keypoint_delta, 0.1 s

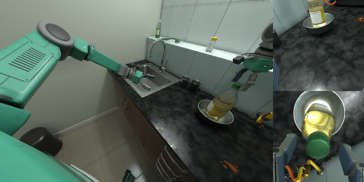R 495 260 358, 0 100 0, 31 0 95, 67. L 103 340 481, 92 26 -30, -31 -1 -95, 116. Base. Camera 539, 0 65 76, 100 0 0

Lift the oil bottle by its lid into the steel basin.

R500480500 L500500500 B500500500
